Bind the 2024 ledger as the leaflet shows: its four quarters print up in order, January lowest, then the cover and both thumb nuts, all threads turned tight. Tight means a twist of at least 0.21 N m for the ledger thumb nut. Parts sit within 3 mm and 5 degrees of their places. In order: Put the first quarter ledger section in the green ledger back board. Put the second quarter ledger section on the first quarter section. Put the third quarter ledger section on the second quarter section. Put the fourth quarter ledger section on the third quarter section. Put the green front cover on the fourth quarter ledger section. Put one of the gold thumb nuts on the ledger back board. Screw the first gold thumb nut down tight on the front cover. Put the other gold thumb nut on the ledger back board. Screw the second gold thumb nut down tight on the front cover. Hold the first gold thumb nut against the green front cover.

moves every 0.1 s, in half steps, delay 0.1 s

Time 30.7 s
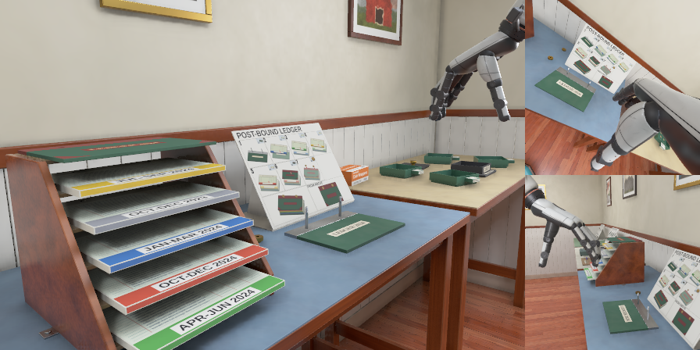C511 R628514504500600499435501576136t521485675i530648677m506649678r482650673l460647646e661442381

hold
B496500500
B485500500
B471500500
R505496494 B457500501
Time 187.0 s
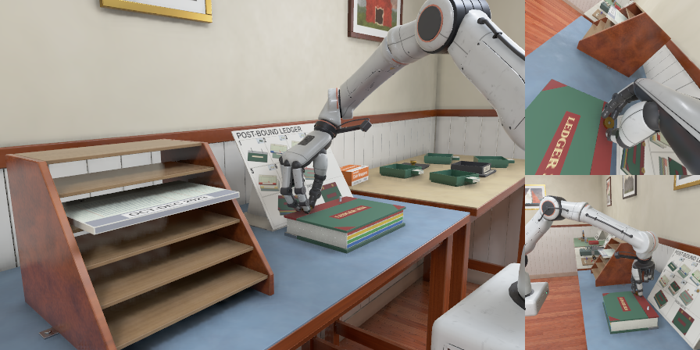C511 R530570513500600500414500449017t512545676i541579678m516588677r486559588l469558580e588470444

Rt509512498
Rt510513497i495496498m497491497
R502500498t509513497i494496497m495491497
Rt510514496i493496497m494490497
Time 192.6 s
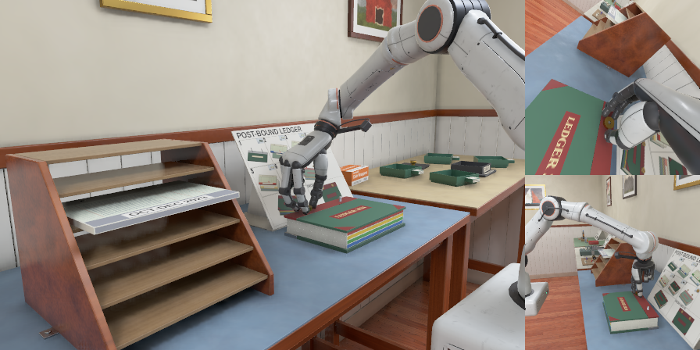C511 R530570513500600500414500449024t512541677i543581679m515592678r486559588l469558580e588471444

Rt505517498i493491498m500489498
Rt508513498i495494499m498489498
Rt508512498
Rt509512497i496495498m496491497
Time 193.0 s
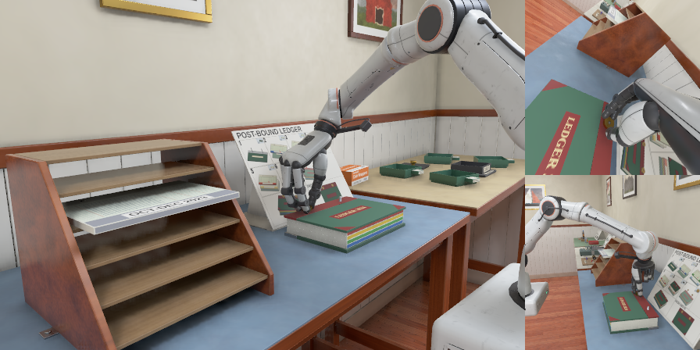C511 R530570513500600500414500449017t513546677i539579679m516587678r486559588l469558580e588471444

Rt509513497i494496498m495491497
Rt510513496i493496497m495490497
Rt510514496i493496497m495489497
Rt509515496i493495497m495489497
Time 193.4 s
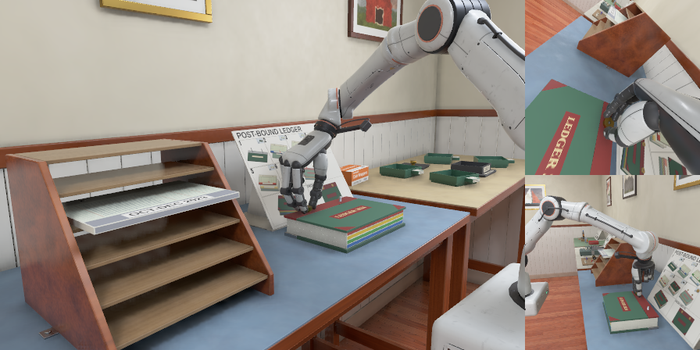C511 R530570513500600500414500449019t519544677i535584679m511585678r486559588l469558580e588471444

R502500498t508516496i494494497m496489497
Rt507516495i495493497m497490497
Rt504501499i497500499m497498500
Rt503498499i500502499m496501500
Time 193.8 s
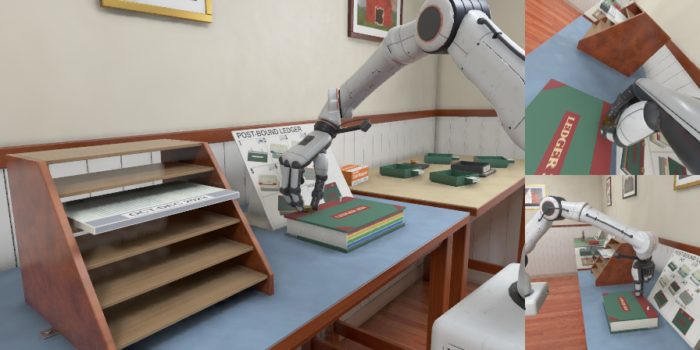C511 R530570514500600500414500449018t527544677i528588679m505579677r486559588l469558580e588471444

Rt502496500i501503500m495503501
Rt499496500i504502500m498505500
Rt492497500i508498500m504508500
Rt486499500i512494500m511509500
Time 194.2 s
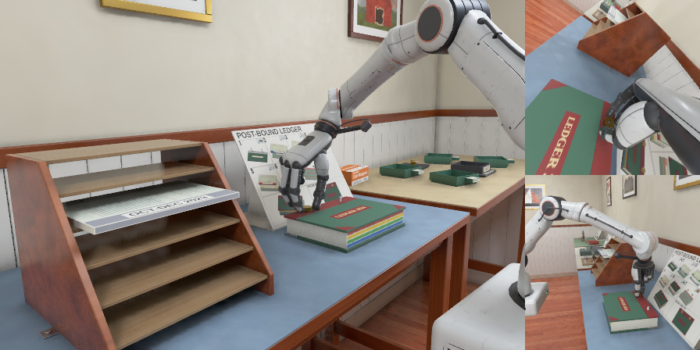C511 R530570513500600500414500449027t526540677i532591678m502584678r486559588l469558580e588471444

Rt484501500i512491500m513508500
Rt490504500i506492500m509503500
Rt498510499i499492499m504496499
Rt504515498i494491498m501491498
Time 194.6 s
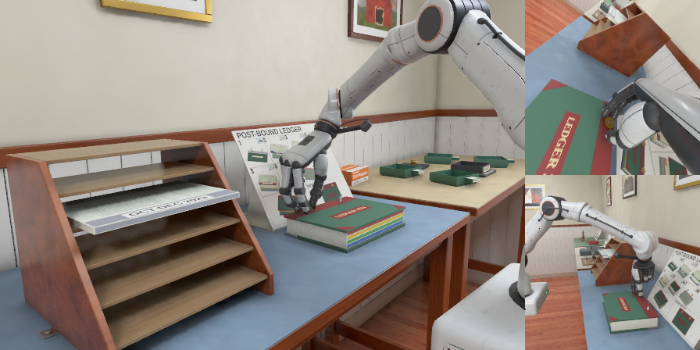C511 R530570513500600500414500449024t511542677i543582679m514591678r486559588l469558580e588471444

Rt506516497i494491498m499490498
Rt508512498i496494499m498490498
Rt509512497i496495498
Rt510512497i495496498m496490497
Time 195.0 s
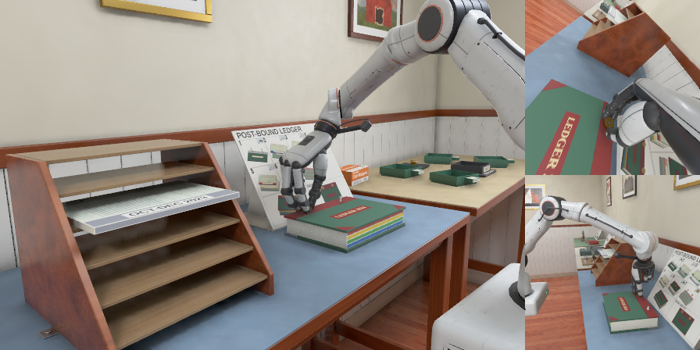C511 R530570513500600500414500449017t514545677i539579679m515587678r486559588l469558580e588471444

Rt510513496i494497497m495490496
Rt510514496i493496497m494490496
Rt509515496i493496497m494489497
Rt508515496i493495498m495489498
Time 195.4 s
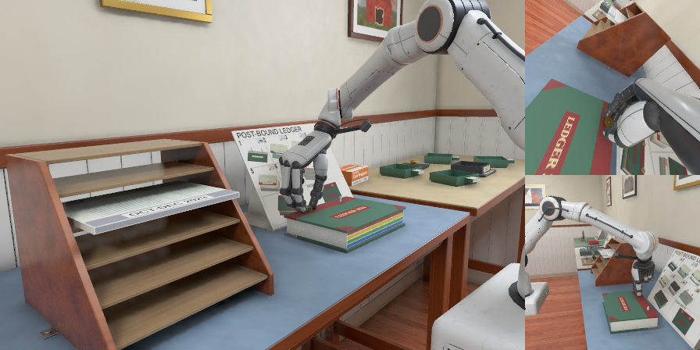C511 R530571514500600500414500449019t521544677i534585679m510584677r486559588l469558580e588471444

Rt507516496i494494498m497489498
Rm499490497
Rt503499500i499502500m497500500
Rt502496500i501504500m495502500
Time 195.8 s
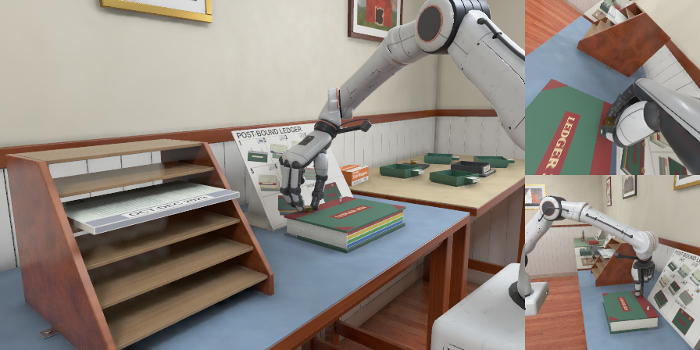C511 R530570514500600500414500449018t527544677i527588679m505579678r486559588l469558580e588471444

Rt501496500i502504500m496504500
Rt495496500i506500500m501506500
Rt488498500i511496500m508509500
Rt484500500i512492500m513509500
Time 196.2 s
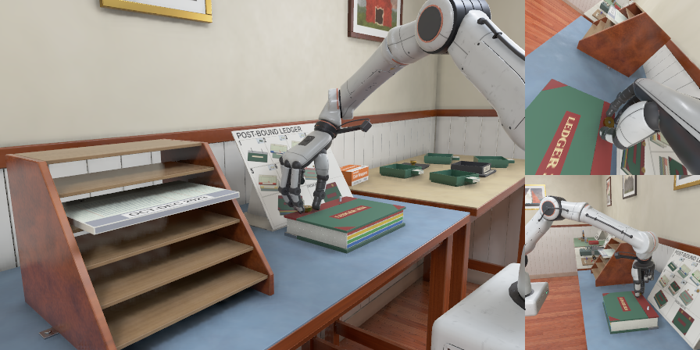C511 R530570513500600500414500449026t526540677i532590679m502585678r486559588l469558580e588471444

Rt487503500i509491500m511505500
Rt495507499i502492499m507499499
Rt502513498i496492498m502493498
Rt506516497i494491498m500490498
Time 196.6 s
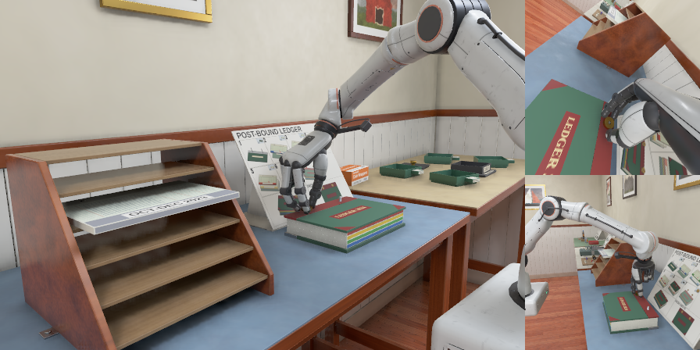C511 R530570513500600500414500449018t512545677i541579678m515589677r486559588l469558580e588471444

Rt508513498i495494499m498490498
Rt509512497
Rt509513497i495496498m496491497
Rt510513497i494496497m495490497
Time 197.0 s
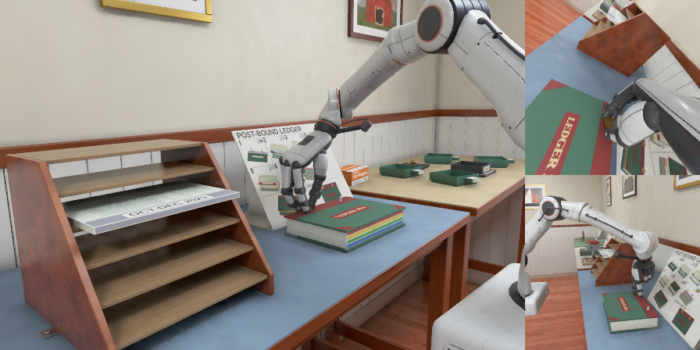C511 R530570513500600500414500449018t514545677i539580679m515587678r486559588l469558580e588471444

Rt510514496i493496497m494490497
Rt510514496i493496497m495489497
Rt509515495i493495497m495489497
Rt508516495i494494497m496489497
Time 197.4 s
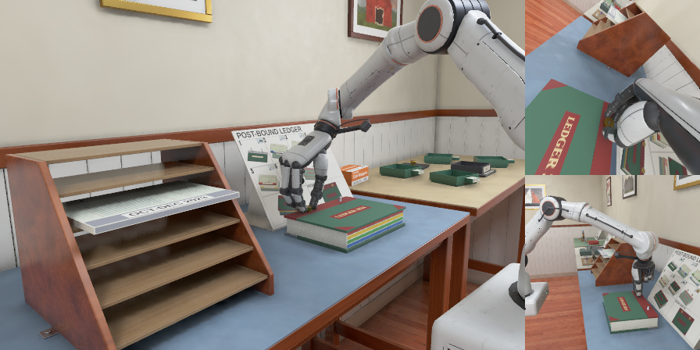C511 R530570514500600500414500449019t522544677i533586679m509583678r486559588l469558580e588471444

Rt506516496i495493498
Rt502500500i498501500m498499501
Rt502497500i500503500m496502501
Rt501496500i501504500
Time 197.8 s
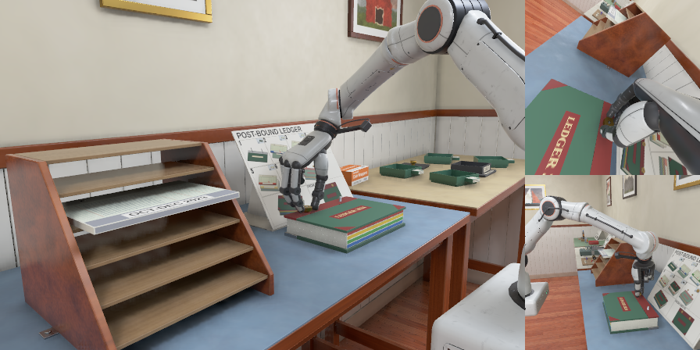C511 R530570514500600500414500449019t528544677i528588679m504580678r486559588l469558580e588471444

Rt498496500i505502500m499505500
R500500498t491497500i509498500m506508500
Rt485499500i512493500m511509500
Rt485501500i511491500m512507500
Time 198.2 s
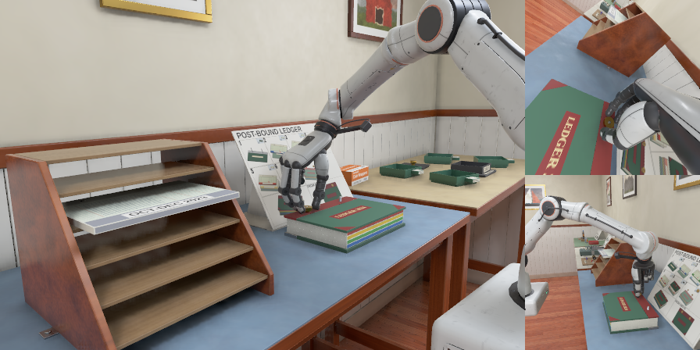C511 R530571513500600500414500449027t523540677i535589679m505587678r486559588l469558580e588471444

Rt491505499i505492499m508502499
Rt499511499i499492499m504495499
Rt505516498i494491498m500491498
Rt509514498m499489497
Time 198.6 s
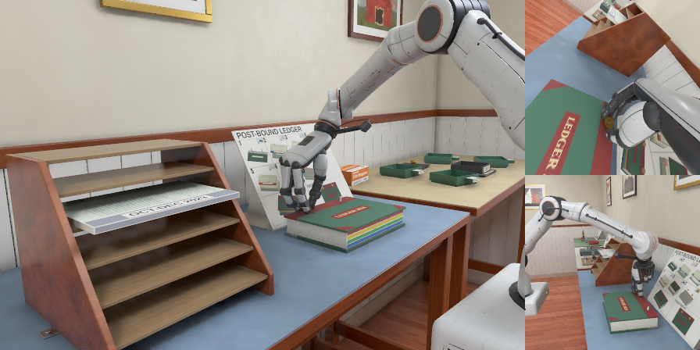C511 R530570513500600500414500449017t512545677i541579678m516588678r486559588l469558580e588471444

Ri495495498m498491497
Rt509512497i495495498m497491497
Rt509513497i494496498m495491497
Rt510513496i494496497m494490497
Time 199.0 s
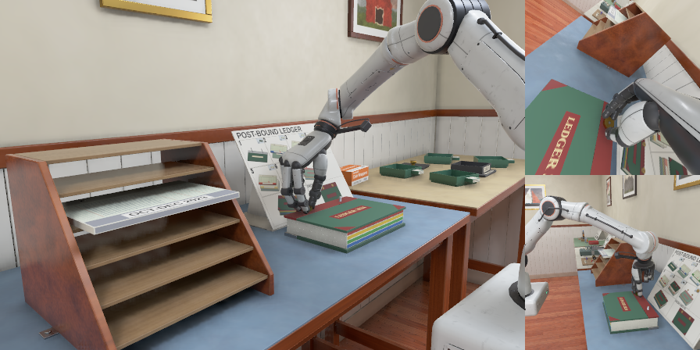C511 R530570513500600500414500449018t515545677i538581679m514587678r486559588l469558580e588471444

Rt511514496i493496497m494489497
Rt511515496i493496498m495489498
Rt510516496i493494498m496489498
Rt509516496i495493498m497489498
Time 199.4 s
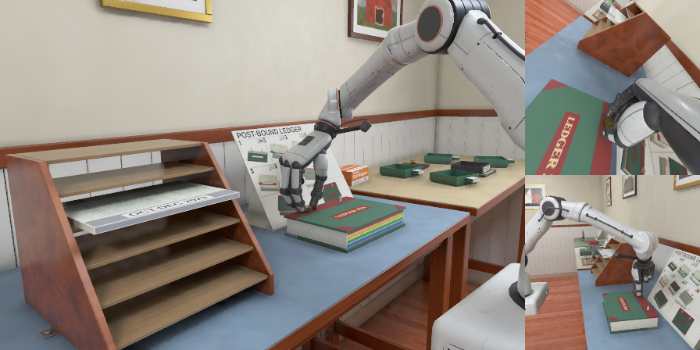C511 R530570513500600500414500449020t521544677i531586679m507582678r486559588l469558580e588471444

Rt506501500i497501500m497498500
R502500498500500500500t504499500i499503500m496501500
Rt503497499i501505499m495503499
Rt501497499i503503499m498504500
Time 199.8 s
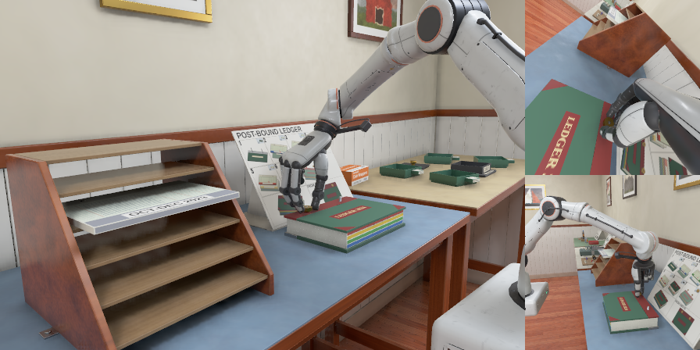C511 R530570513500600500414500448021t528542677i528589679m502580678r486559588l469558580e588471444

Rt494497500i507500500m503507500
Rt487498500i511494500m510509500
Rt484501500i512491500m513508500
Rt488503500i508491500m510504500
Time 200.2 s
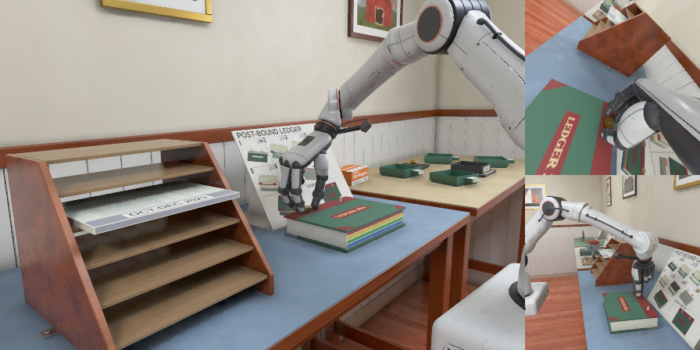C511 R530571513500600500414500449028t519539677i538587678m507589678r486559588l469558580e588471444

Rt496508499i501492499m505498499
Rt503514498i495492498m501492498
Rt506517497i493491498m500490498
Rt508513498i495495499m499490498
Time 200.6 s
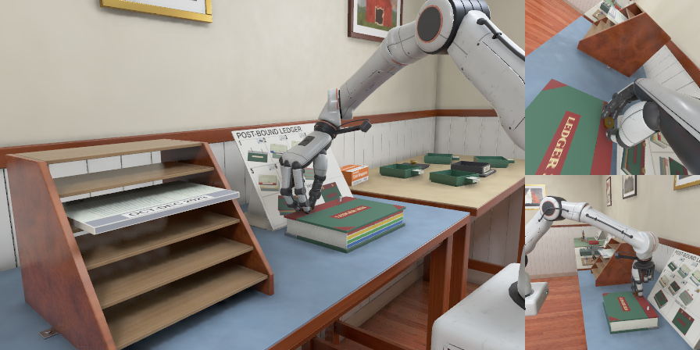C511 R530571513500600500414500449016t512546676i540578678m516588677r486559588l469558580e588471444

Rt509512498m497491498
Rt510512497i495496498m496491497
Rt510513497i494497498m495490497
Rt511513496i493497497m494489497
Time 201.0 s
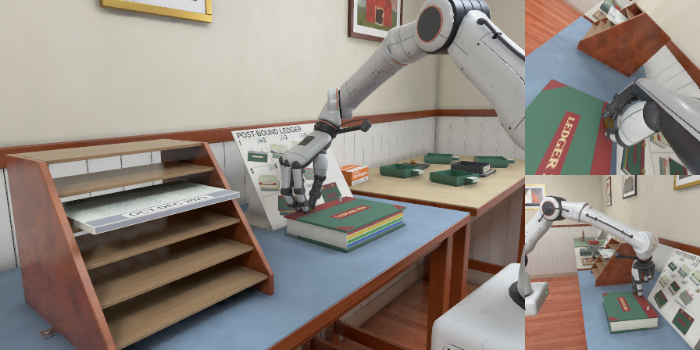C511 R530570513500600500414500448018t515545677i538580679m514587678r486559588l469558580e588471444

Rt511514496i493496497m494489497
Rt511515496i493495498m495488497
Ri494495498m496489497
Rt508516496m498489497
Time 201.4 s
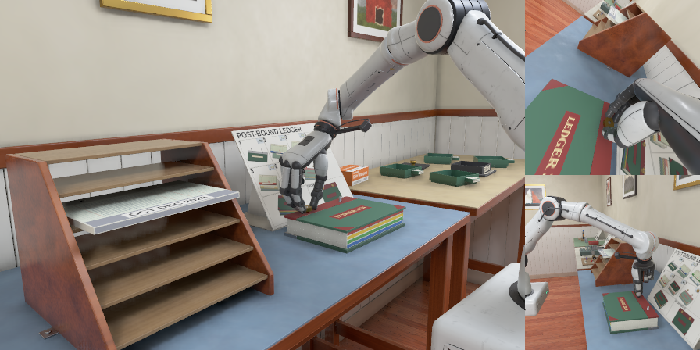C511 R530571513500600500414500448019t523544677i530586679m507582678r486559588l469558580e588471444

Rt503512497i498494498m499494498
Rt503504498i500500499m498498499
Rt504497500i501505500m496502500
Rt503496500m496502500
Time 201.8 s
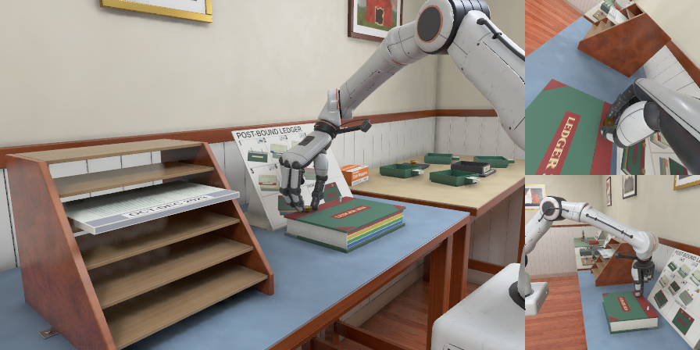C511 R530571513500600500414500448019t526543677i528588678m503580678r486559588l469558580e588471444

Rt500496500i503503500m499504500
Rt495497500i505500500m503505500
Rt493499500i507498500m505505500
Rt501500500i499500500m500499500
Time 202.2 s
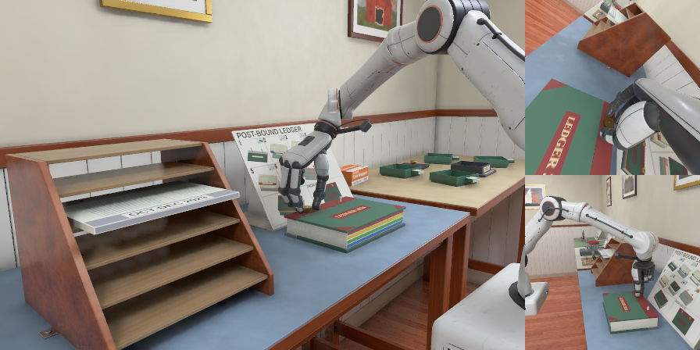C511 R530571513500600500414500449028t524539677i533590678m504586678r486559588l469558580e588471444

Rt501500500i499502500m500502500r500500501
Rt498500500i500504500m505507500r500500503l500499502
Ri502503500m506509500l500500502
Rt495500500r500500503l500500502
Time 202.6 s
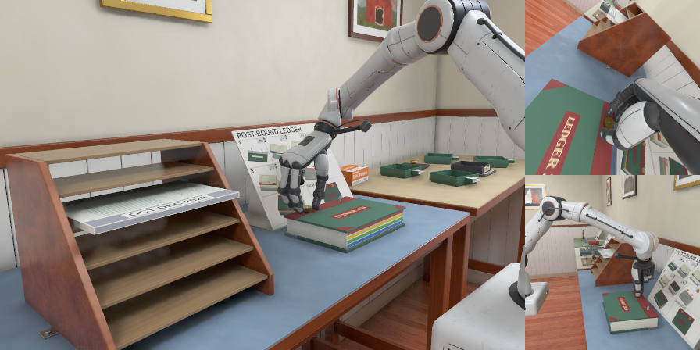C511 R530571513500600500414500449031t524539677i533592678m506590678r486559590l469557581e588471444

Rt498506500i500495500m501495500r500498503l501498503
R502502498t499507500m501495500
R504502500500502502500t500507500i500494500m500495500l501498502
R502504498500504502500t500507499i500494500m500495500
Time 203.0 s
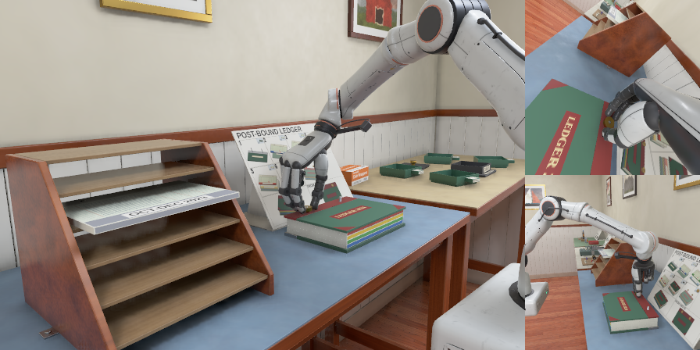C511 R530571514500600500414500449025t521543677i534589678m509589678r486557594l469556584e588471444

Rt500507499i500499500m500495500
R500504496500502500500t500505499m500500499
R502504498500502500500t501513497i499493498m500497498r500500499l500500499
R500504498500502500500t503525492i498486496m499490495r500500496l501501497
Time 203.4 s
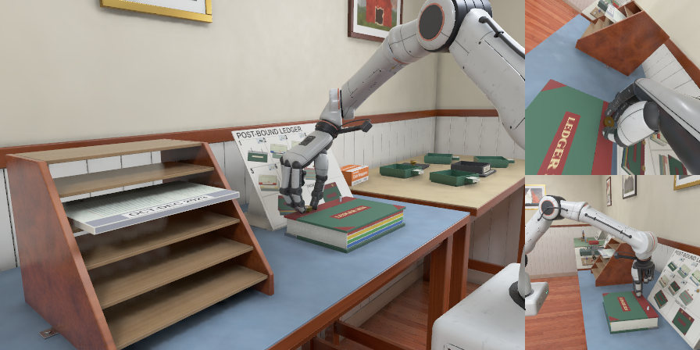C511 R530571514500600500413500451023t521544677i534588679m509587678r486557594l470555584e588470443

R500504496500504502500t504536486i497480493m499484493l501501496
R500504496500504502500t504536486m499485493r500500496l501501496
R500502496500506500500t505536486i496481493m500485494r500500496l501501496
R500502496500510500500r500500496
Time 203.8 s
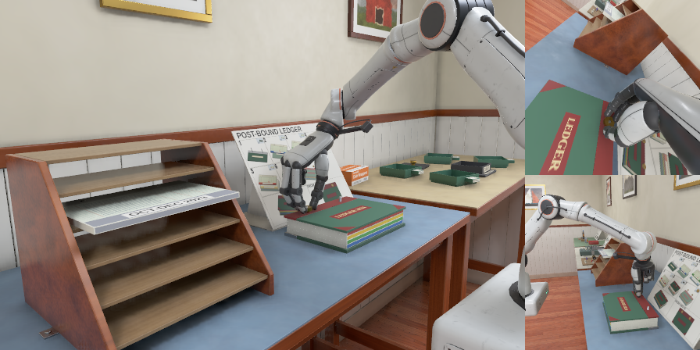C511 R530571514500600500412500453018t520547677i535586678m508585677r486557589l470556580e589469443

R500502498500514500500r500501496l500501497
R500502498500520500500r500501496l500501497
R500502496500524502500
R500502496500526502500t507536486r500501496l500501497
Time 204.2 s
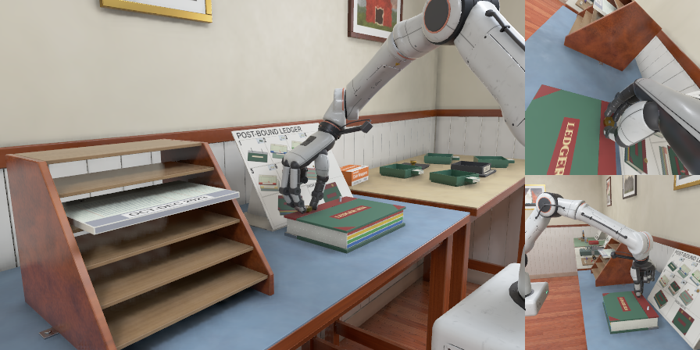C511 R530571514500600500406500465018t519546677i534586678m510586678r486558584l470558576e590467441

R500502498500526500500
R500502498502526500500
R500502498502528500500t511536487m498483493r499502498l500501498
R500502498500528502500
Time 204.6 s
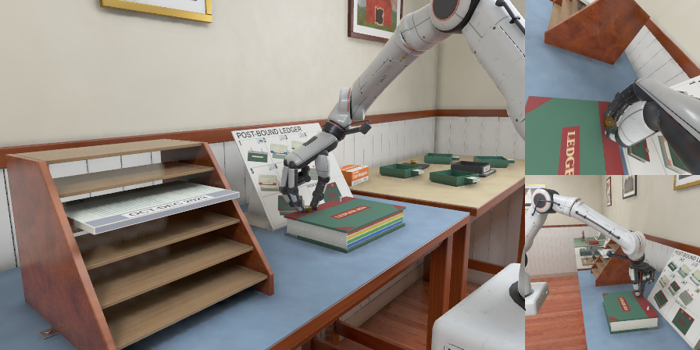C511 R530571513500600500401500483017t516547676i534585678m510586678r486558581l469559573e592463437

R500502498500528502500
R500502500500528500500t513536486m499483492r500502499
R500502500502524500500
R500502498502518500500
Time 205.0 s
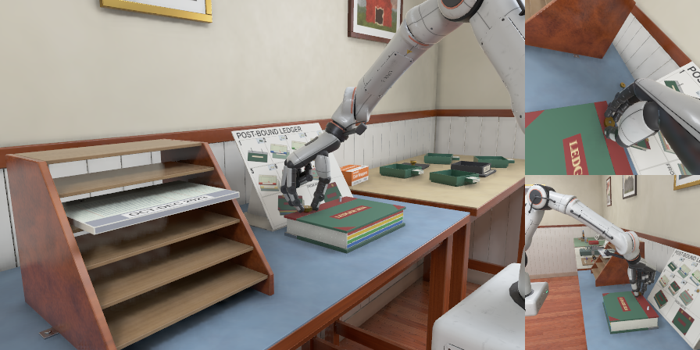C511 R530571513500600499400500503017t517547677i534585678m508585678r486561579l469560572e593459432

R500502498502514502500
R500500498500510502500
R500500500500510500500t513536486m500484493
R500502500500510500500
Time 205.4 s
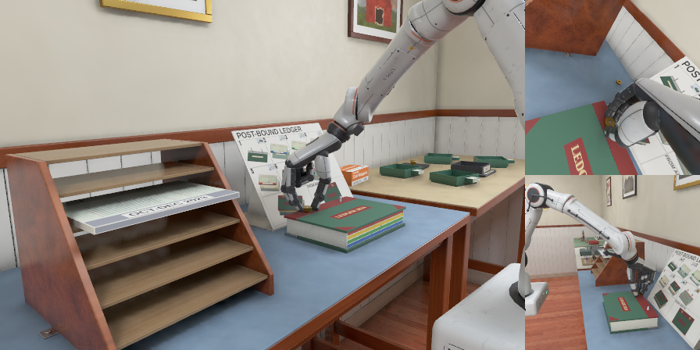C511 R530571513500600500401500513017t518547676i534585678m508585678r486561579l469560572e594457429

R500500498500510502500
R500500498500510502500
R500502498502510500500
R500502498502510500500t513536486i496482493
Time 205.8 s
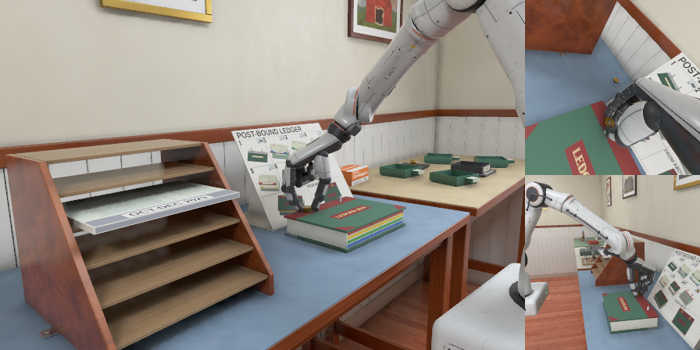C511 R530571513500600500402500519017t518547677i534585678m509585678r486561579l469560572e594456428

R500500498500510500500
R500500498500510500500
R500500498500510502500
R500500498500510502500
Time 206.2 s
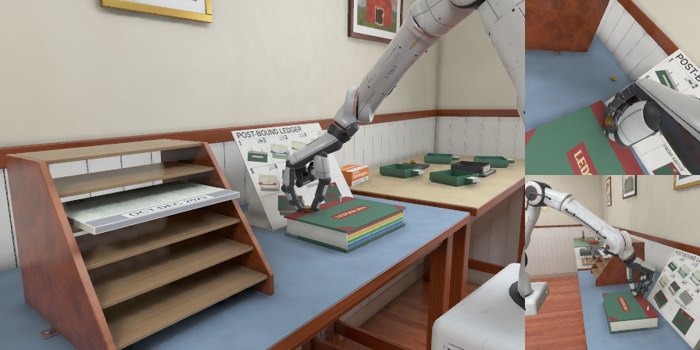C511 R530571513500600500403500526018t519547677i534585678m509585678r486561579l469560572e594455426

R500500498500510500500
R498500498502510500500
R498500498502510500500t513536486i496481493
R500500498500510502500
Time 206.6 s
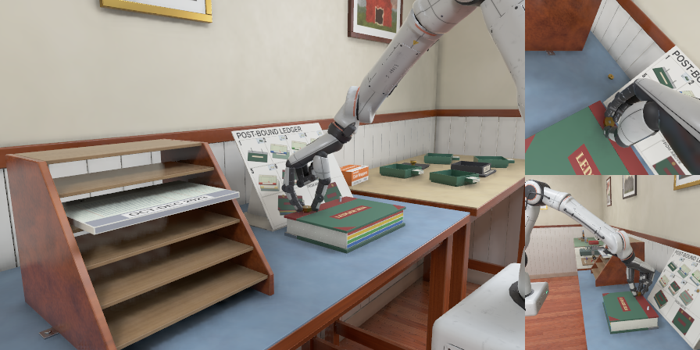C511 R530571513500600500405500532018t519547677i534585678m509585678r486561579l469560572e594454425

R500500498500512502500
R500500498500520500500
R498500498500522500500
hold
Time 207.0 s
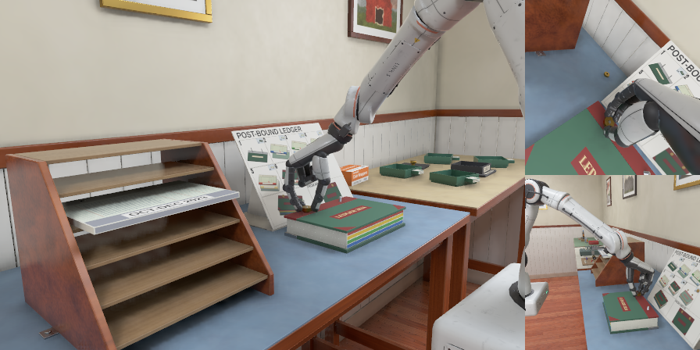C511 R530571513500600500409501542017t519547677i535585678m509585678r486561579l469560572e594453423

Rt514537485m499484492
R500500498502502500500
hold
R498500498
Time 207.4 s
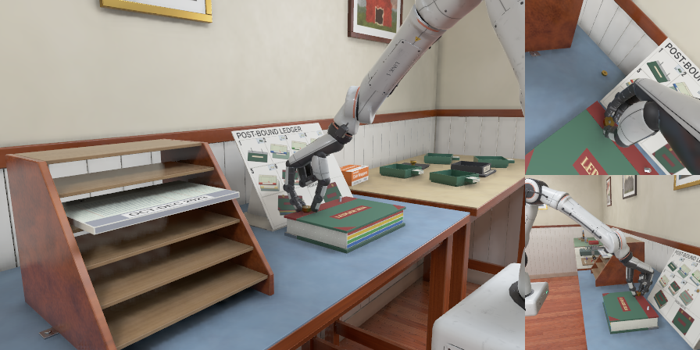C511 R530571513501600500410500545017t521547677i535585678m509585677r486561579l469560572e594452422

Rt509524492i497487496m499490496
R498500498500500502500t502506499i499497499m500498499
R498500498500496502500t500499500i500501500m500501500
R500500498500490500500t500499500i500502500m500502500
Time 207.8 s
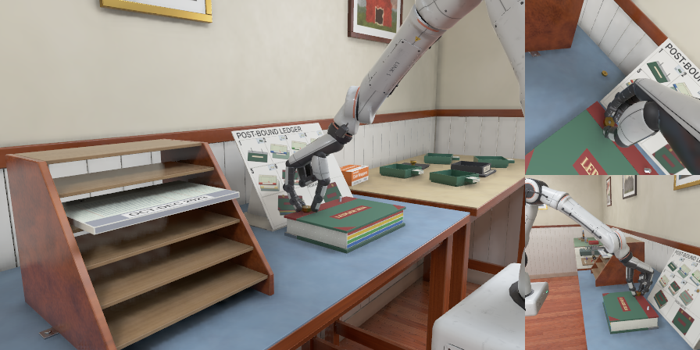C511 R530571513500600500410500544019t520545677i535586678m508586678r486561579l469560572e594452422

R500502498500480500500t500499500i500502500m500502500
R500502498500464502500t500498500i500502500m500502500
R502502500500448500500t500496500i500504500m500505500r500499502l500499502
R502502502500436500500t500496499m501505500r500495505l501497507
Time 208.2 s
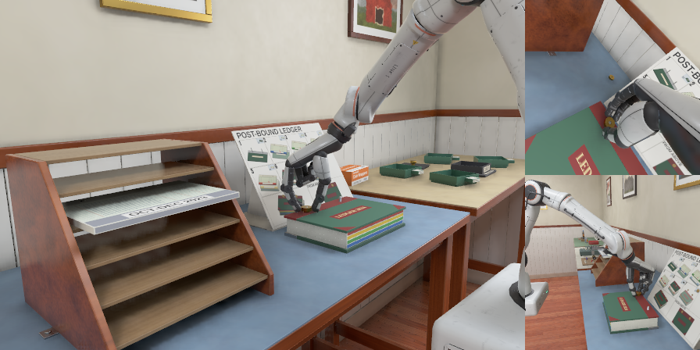C511 R530571513500600500403500525024t521543677i535588678m508588678r486561579l469560572e594454425

R502502500500430500500i499502500m501503500r500499507l500498505
R502502500498428500500i499501500r500499505l501498508
R502502500498432500500t500501500m500499500r499502506
R504502500498442500500r499501505l501499505
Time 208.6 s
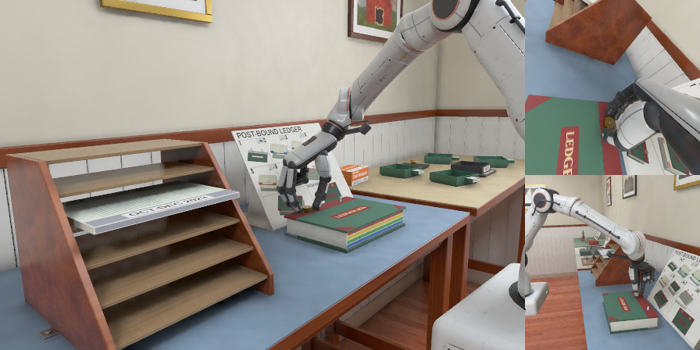C511 R530571514500600501404500473031t521539676i534592678m509592678r486559586l469556580e591463436

R504502498498454500500
R502502498496476498500r500500503l501500502
Rr500499502
hold
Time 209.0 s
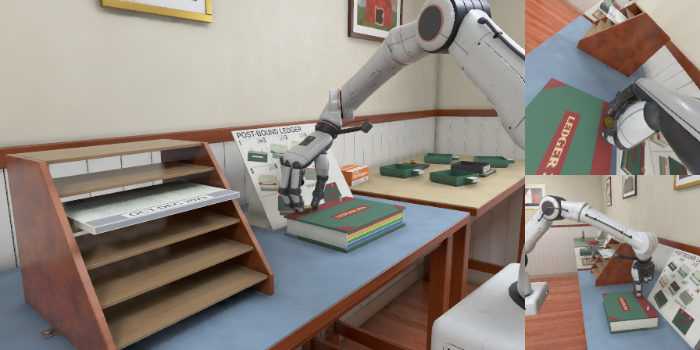C511 R530571514500600500414500449030t521541676i534592678m509592678r485559592l470556584e588471444

R502502498500500500500r500499501
Rr500499501
hold
Rt500503500i500496499m500496500r500499501
Rt500504500i500494500m500495500
R502502496500502500500m500495500
